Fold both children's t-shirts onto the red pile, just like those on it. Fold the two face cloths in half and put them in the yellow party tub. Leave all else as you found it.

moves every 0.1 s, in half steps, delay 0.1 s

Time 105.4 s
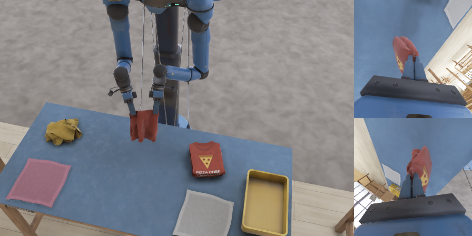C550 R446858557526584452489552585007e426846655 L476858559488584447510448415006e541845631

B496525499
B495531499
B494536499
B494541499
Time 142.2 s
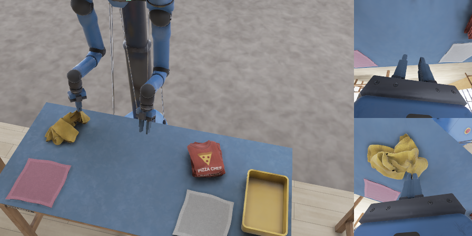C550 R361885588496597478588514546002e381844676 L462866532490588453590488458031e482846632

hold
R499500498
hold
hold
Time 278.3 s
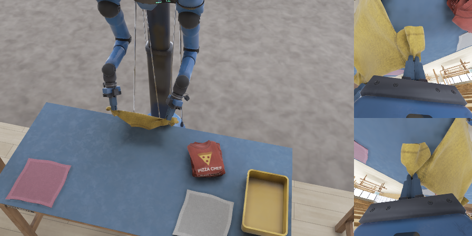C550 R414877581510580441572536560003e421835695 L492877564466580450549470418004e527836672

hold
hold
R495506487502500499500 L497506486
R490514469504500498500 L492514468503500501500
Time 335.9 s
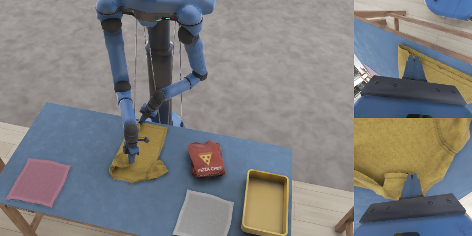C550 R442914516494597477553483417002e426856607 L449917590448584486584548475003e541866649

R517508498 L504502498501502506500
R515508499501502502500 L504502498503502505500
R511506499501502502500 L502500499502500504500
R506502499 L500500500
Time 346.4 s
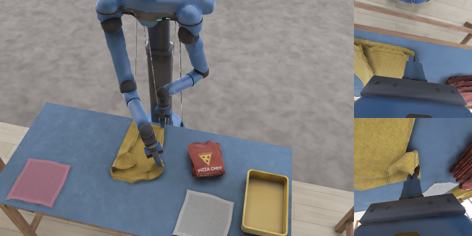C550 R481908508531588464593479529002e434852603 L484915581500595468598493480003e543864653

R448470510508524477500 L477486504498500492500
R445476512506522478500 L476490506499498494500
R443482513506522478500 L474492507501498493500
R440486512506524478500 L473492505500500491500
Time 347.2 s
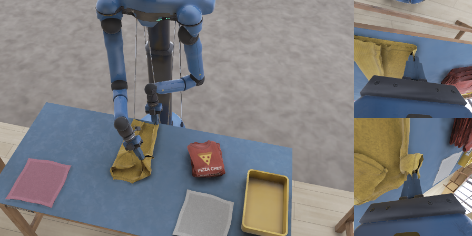C550 R457899512546579459584447491002e419861615 L473910583512594467596481482003e536868640

R451516511506522478500 L478508505498500492500
R456522511506524478500 L480510504498500492500
R465526508506524478500 L486512503499498494500
R473528505506524478500 L490514503499498494500
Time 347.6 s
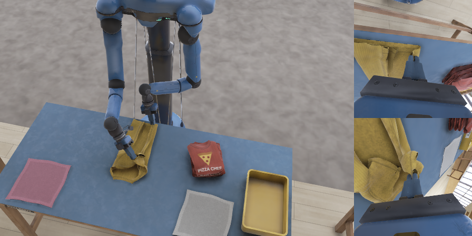C550 R445902515551573455571434474002e414864621 L469912584518592466595475483003e530869636

R480532504506522481500 L492516502499500494500
R486534503504520482500 L494516501499500494500
R489528501504516486500 L496514500499500494500
R494522501504510491500 L498510501
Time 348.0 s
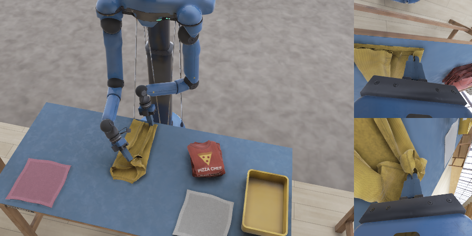C550 R441909516554567449554426461002e413866625 L467916585523591465594470484003e527870634

R498510501502506495500
L501502502
hold
L500500500
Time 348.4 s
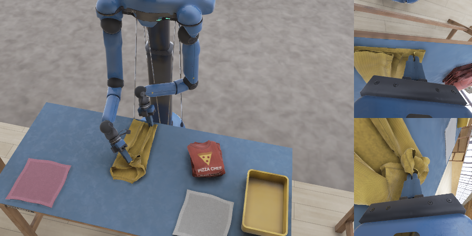C550 R440912516554565447549424457002e412866626 L466917585524591465594469484003e526870634

hold
R500500500
hold
R494500501501498497500
R488500502501498493500
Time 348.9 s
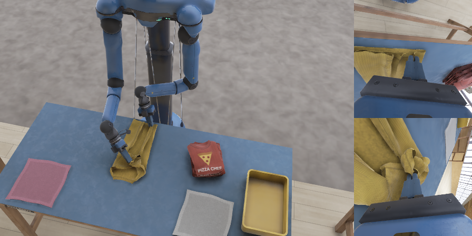C550 R440912516554565447549424457002e413866626 L466917585524591465594469484003e526870634

R481500503501500490500
R477502504503500489500
R475502505503498489500
R477500504501498490500
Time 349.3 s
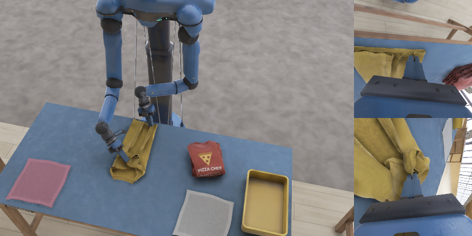C550 R435913516559562448544421456002e411866625 L466917585524591465594469484003e526870634

R483500502501500493500
R489500501502500495500
R494500501
hold
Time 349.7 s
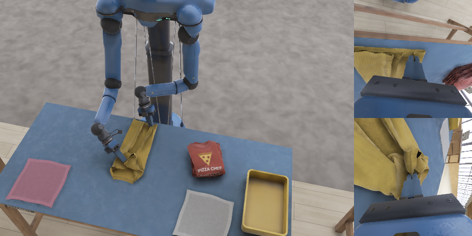C550 R432913517563559449540420456002e409865624 L466917585524591465594469484003e526870634

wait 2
R496500502
R492500502
R492502502
R492502502
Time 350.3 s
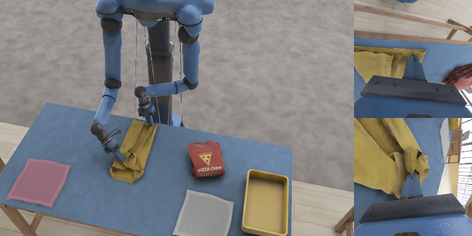C550 R431913517563559450540420456002e408865624 L466917585524591465594469484003e526870634

R489500501
R489500501
hold
hold
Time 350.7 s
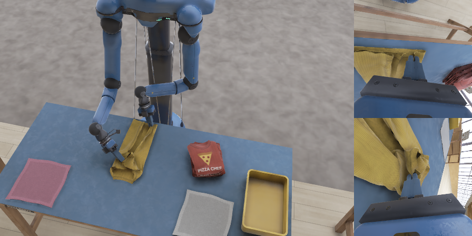C550 R429913518563559450540420456002e408865624 L466917585524591465594469484003e526870634

hold
hold
hold
R500500500500500500521 L500500500500498500521
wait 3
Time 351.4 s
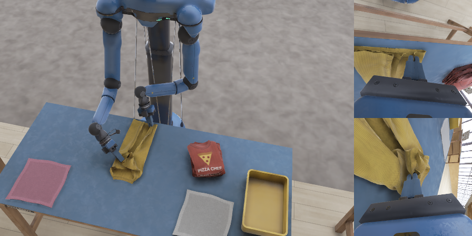C550 R429913517563559450540420456002e408865624 L466917585524591465594469484003e526870634

hold
L500500500500500500497
L500500500500500500490
L500500500500500500490
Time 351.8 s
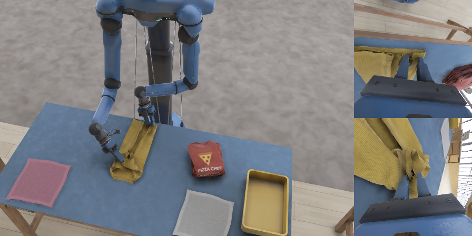C550 R429913517563559450540420456023e408865624 L466917585525591465594469484024e526870634

L500498500500500500490
L501498502500500500503
hold
L500500500
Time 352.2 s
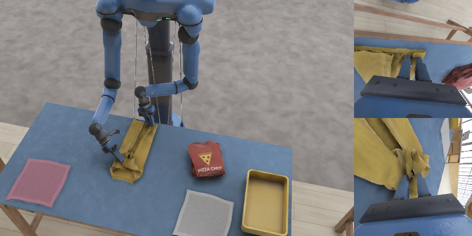C550 R429913517563559450540420456023e408865624 L466917585525591465594469484023e526870634

hold
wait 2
R489496506 L492498502
R479492512 L484494504501500502500
R469486519 L478488505501502506500
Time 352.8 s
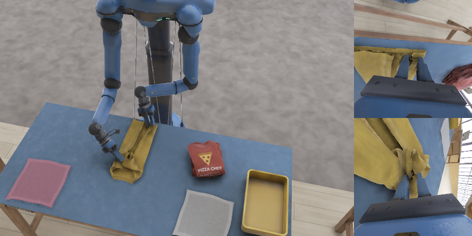C550 R428913518563559450540420455023e408865625 L466917585525591465594469484023e526870634

R462482523 L474484507502502512500
R462476526 L477478508504502516500
R463472525 L482474505504502516500
R469472526502498508500 L490472503504502516500
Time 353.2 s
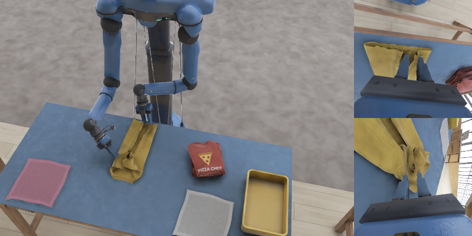C550 R420909523563559449540420456023e406866628 L461914586517593467596477483023e525870634

R474470528502496517500 L496472502504502516500
R478466530502496520500 L500474500503502514500
R480466534502496520500 L502474499502502512500
R484468534503496521500 L502474499502502512500
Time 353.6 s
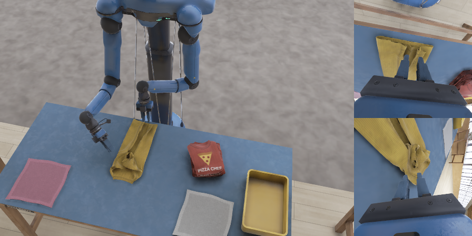C550 R414902529558566451549425456023e407867633 L459908587505595470597489481023e528870635

R488468532502496520500 L504476500502502512500
R494474526501496515500 L506482499501502511500
R496480518501498511500 L504486498501500506500
R499488510 L502492499
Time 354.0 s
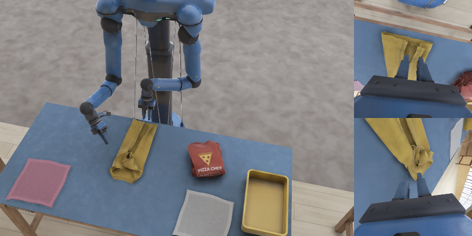C550 R411895536549574454560433456023e408868637 L460902587496596471598498479023e531869637

hold
R500500500500500500500 L500500500500500500500
hold
hold
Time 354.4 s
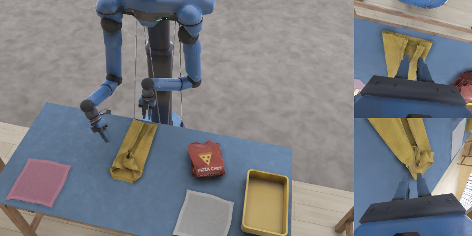C550 R410894537547575454562435456023e408868637 L460901586495596472598499479023e532869637

hold
R502500508498492505511 L503500501500506500510
R504500516497484511500 L506500499501514497500
R506500524496480514500 L508500498503518496500
R507500530495476516500 L509500500503520496500
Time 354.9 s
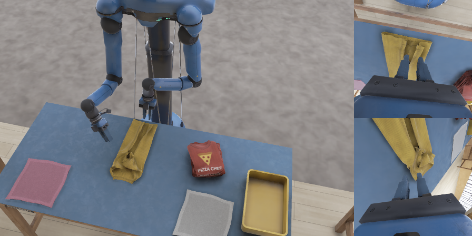C550 R411894539547577456567437461027e409869638 L461902586494596472597499474023e532869638

R508500532495474516500 L509500500500522496500
R509502534496472518500 L511500499500524496500
R509504534494472519500 L511500499502524495500
R508502532493472517500 L509502500502522495500
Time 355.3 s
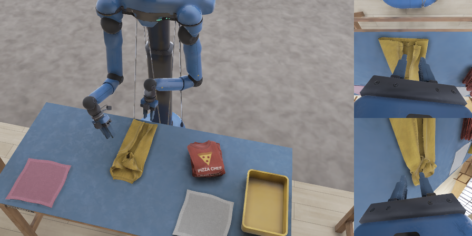C550 R413894546544581462581445478034e410869641 L463902586492596474591496458033e534869640

R508502532496474518500 L509502500502522495500
R510504531496474518500 L509500500502524495500
R510504531495472516500 L508500498502524495500
R511504533495474516500 L506502499503522496500
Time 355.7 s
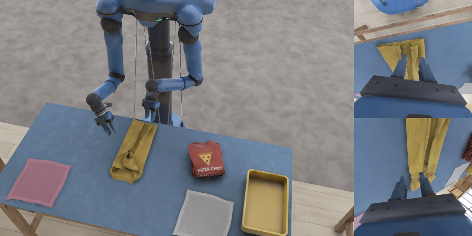C550 R415895553540585467590457498034e412870645 L465902586492597477581493442033e534868641

R510504531496474518500 L507502501503522496500
R510504531496472518500 L507502501502522495500
R511506533496472518500 L507502501502522495500
R511506533496474518500 L506502499502524495500
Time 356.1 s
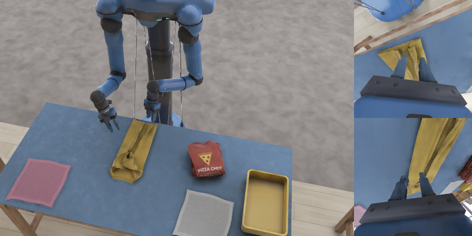C550 R417896560535589472593470519034e413870650 L467902586492598480570491429033e534868642

R511506533495474516500 L506502499502524495500
R510506531493474517500 L507502501502522495500
R510506531494474519500 L505504502502522495500
R511506533496474518500 L505504502503522496500
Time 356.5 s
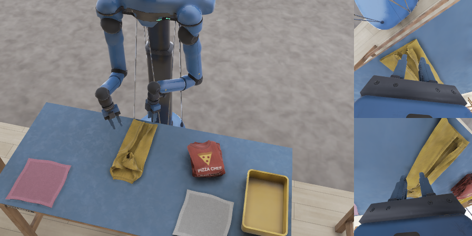C550 R419897567528593474591484539034e415870657 L468903586492598483556490417033e534868642

R513506532495472516500 L504502500503522496500
R513508532495472516500 L504502500500524496500
R515508531499472514500 L504504500500524496500
R517508532502472512500 L504504500503524496500
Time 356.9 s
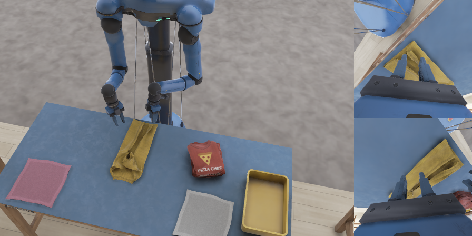C550 R422899574520595476582497557034e415869664 L469904586493599485539489409033e533868642

R520510532503470514500 L503504501503524496500
R522512531502470512500 L504506503501524497500
R526512531504470511500 L505508502501524497500
R528514530504470511500 L504510500503524496500
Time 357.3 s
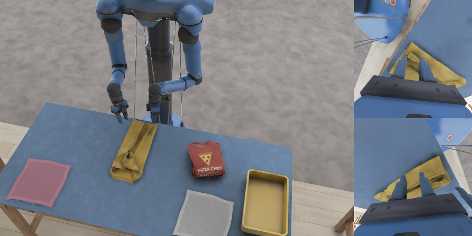C550 R426901581515597481566504575034e413869668 L470905586493599488521490403033e533868643

R530518529504470511500 L503512501503524496500
R529520528504470511500 L503512501501526497500
R529522528502470512500 L503514501500526496500
R528526526502472512500 L501516502502524495500
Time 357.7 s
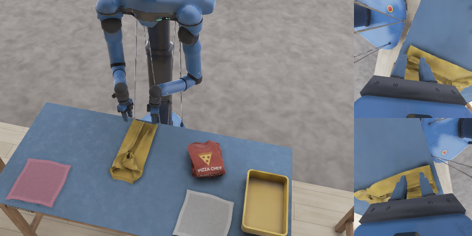C550 R432905588509599487547507588034e410868671 L471908586493599491502491400033e533868643

R526532522503472510500 L501522502503522496500
R523536517505474509500 L501528502502522499500
R517536514504480507500 L501528502502516499500
R512528509502486504500 L501524502502512499500
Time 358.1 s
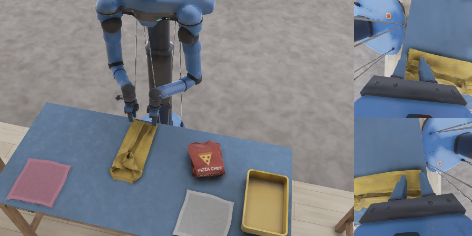C550 R438912593503600491526508596034e407868671 L471913587494600493484492402033e533868643

R507516505 L500512500
hold
L500500500
hold
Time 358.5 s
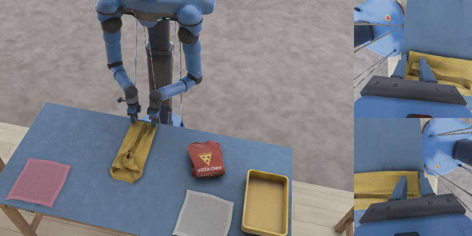C550 R440916594502600492520508598034e406868671 L471916587494600494478493403033e533868644

R499500498
R499504494 L500504491499500498500
R498508492503500501500 L499510485
R498510492 L497512486
R500510491 L497512490
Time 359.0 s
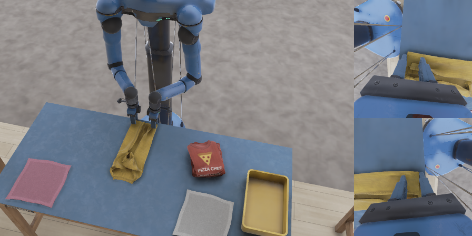C550 R440917593502600493520507598034e407868670 L471917585495600494478493403033e532869643

R500512496 L500512496
R499512498 L502512499
R500510500 L500508500
R500508500 L500506500
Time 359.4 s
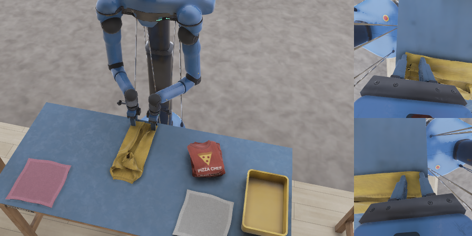C550 R439920592502600493520507598034e407868669 L471920584495600494478493403033e531869642

R500508500
hold
R500506500
L500504500
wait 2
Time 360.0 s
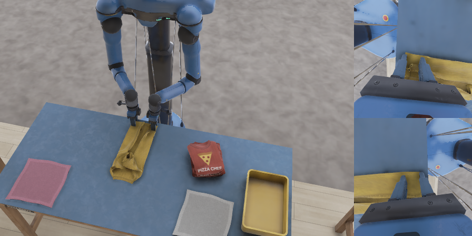C550 R440920592502600493520507598034e407868669 L471920584495600494478493403033e531869642

hold
hold
hold
R500506500500500500492 L500504500500500500492
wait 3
R500504500500500500492 L500504500500500500492
R500506500 L500504500500500500492
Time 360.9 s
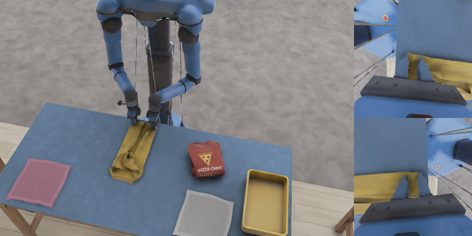C550 R440920592502600493520506598020e407868669 L471920584495600493478493403022e531869642

R499506498498500501492 L500504500502500499492
L502504499502500499492
R498506501500502500496 L502504499500500500494
L500504500500500500496
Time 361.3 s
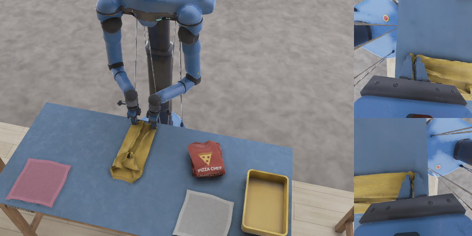C550 R440920592502600492520507598007e407868670 L471920584495600494478493403009e531869642

R500506500501500502497
L500506500500500500497
R498506501
L501504502
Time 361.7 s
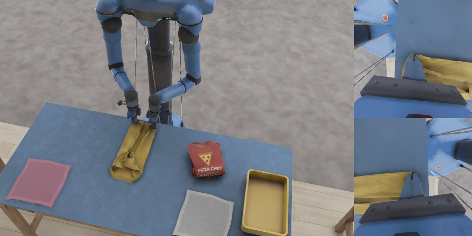C550 R440920592501600492520507598003e407868669 L470920583495600493478492403003e531869642

R498506501502500499497
L501506502502500499497
hold
L501504502
